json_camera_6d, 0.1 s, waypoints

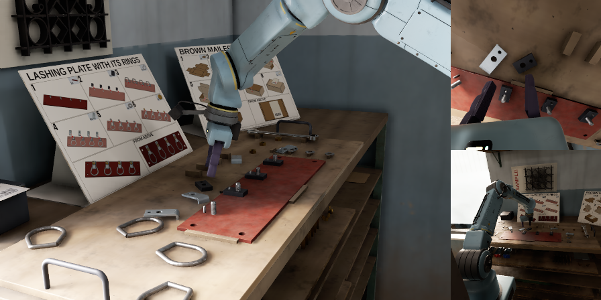R -31 25 1043, -22 94 25, -8 -27 96, 53. Base. Camera 1187, -2 -96 -26
{"arm": {"position": [-0.031, 0.025, 1.043], "rotation": [-0.972, -0.195, -0.134, -0.078, -0.268, 0.960], "gripper": 0.053}, "base": [0.000, 0.000, 0.000]}

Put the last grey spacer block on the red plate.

{"arm": {"position": [-0.061, 0.024, 1.065], "rotation": [-0.943, 0.076, -0.324, -0.332, -0.250, 0.909], "gripper": 0.053}, "base": [0.000, 0.000, 0.000]}
